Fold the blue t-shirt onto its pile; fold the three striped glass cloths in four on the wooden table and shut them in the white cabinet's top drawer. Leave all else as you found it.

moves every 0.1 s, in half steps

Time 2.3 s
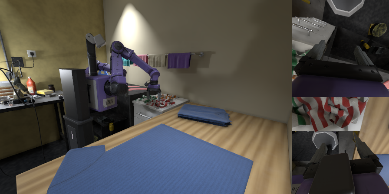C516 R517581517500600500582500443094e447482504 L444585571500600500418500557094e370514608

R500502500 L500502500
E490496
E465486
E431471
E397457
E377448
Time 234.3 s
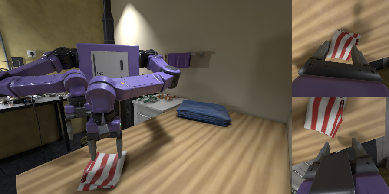C516 R436577370505599491417499445072e349526387 L468579342500600500401500489072e526519404

hold
R495498503500496500493 L506496510500492500493
R491494502502490500500 L514490518500484500500
R484486500501482502493 L527482527500474500493
R480482499503476505500 L533476534500466500500e540492511
R476480498503472505493 L538474538500462500493e546490515
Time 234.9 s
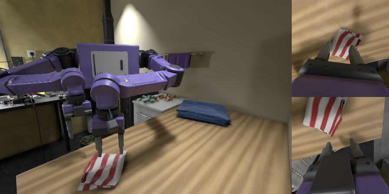C516 R433575370505600492422499438059e347524388 L471577345500600500403500477058e531518406

R476480498503470505500 L540474540500460500500e545490517
R476480498503468505500 L540474538500458500500e545482517
R476482498503468505500 L540476540500458500500e543486518
R478484499503470505500 L540478540502458500500
R478484497503470505500 L540480540502460499500
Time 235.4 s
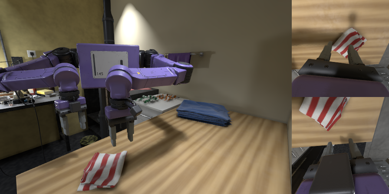C516 R428570369503600496438499422052e344522389 L480571353500600499414499449051e543514411

R480484497503470505497 L540482538502460499500
R481486495503470505500e500500500 L540482538500460498500
R482488496503470505500 L540484538500458500500
R482490496503470505500 L542486539500458500500
R482490496503470503500 L542490539502458500500e536490529
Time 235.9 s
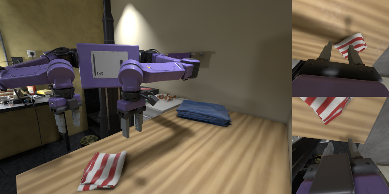C516 R425568368501600498455499411049e342520390 L488568359500600499431499428051e553510417

R484490496501470502500 L542490539502460500500e536490531
R485492494501472502500 L540490538502460500500e532494530
R487492495500472502500 L540490538500460500500
R487492495500472500500 L540492540500458498500
R487492495500472500500 L542494539500458498500
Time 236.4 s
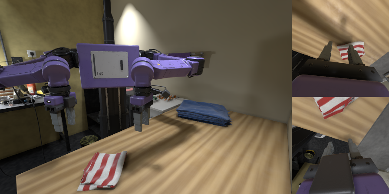C516 R422565366500600499477499403049e341519390 L497565368500600499458499409051e561507425

R486494497500472500500 L540494538502460500500
R487494495500472500500 L540494538502460500500
R487494495500472500500 L540494538500460500500e528494539
R489494495500472500500e502508500 L542494539500460498500e523496540
R489496495500472500500e504510501 L543496537500460500500
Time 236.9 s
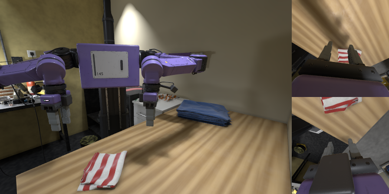C516 R419563364500600500498500400049e339518392 L506563375500600499487499401051e568504434

R489498495500470500500 L543496537502460500500
R489498495500470500500 L543498537500458500500
R491498496500472500500 L541498536500460498500
R492498498498478500500 L534500532500466500500
R494500499498482500500 L527500525502474500500
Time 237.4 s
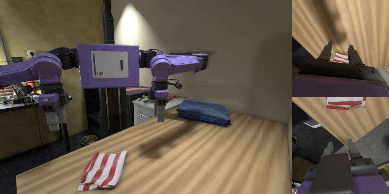C516 R417563363500600500517500401049e338519393 L514563382500600499514499401051e574502444

L517502516502484500500
hold
hold
hold
hold
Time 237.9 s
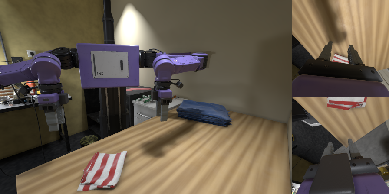C516 R417563363500600499523499403049e338519393 L517563384500600500523500403051e575502447

hold
B500500502
B500500507
B500500513
B500500518
B500500523
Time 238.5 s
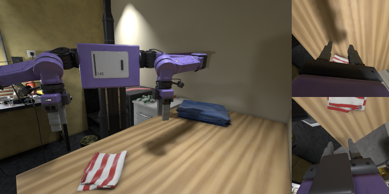C516 R419563362500600499525499403049e340519390 L519563386500600500525500403051e575502451

R501500502 B500500528
B500500534
R501500502499498502500 L501500504 B500500538
B500500543
B500500548
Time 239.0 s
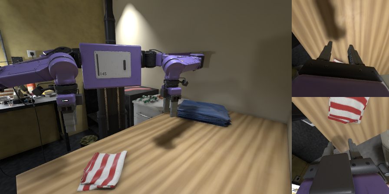C516 R432563360500600499536499407049e351519378 L528563395500600500536500407051e577502467

R499500502500500500500 B500500553
B500500557
R499502502 B500500562
B499500567
B499500570
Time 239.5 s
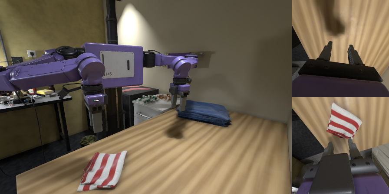C516 R457563361500600500555500417049e372519362 L543563415500600500555500416051e576501494

B500500572
B500500576
L499502502 B500500579
B500500582
R500500503 B501500584
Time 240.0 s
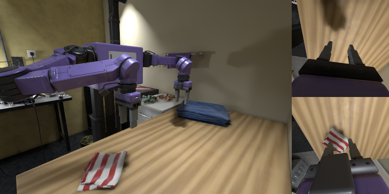C516 R486563369500600499575500434049e404519348 L555563444500600500575500434051e566502529

B501500587
B500500589
B500500591
B500500592
L497500504 B500500592
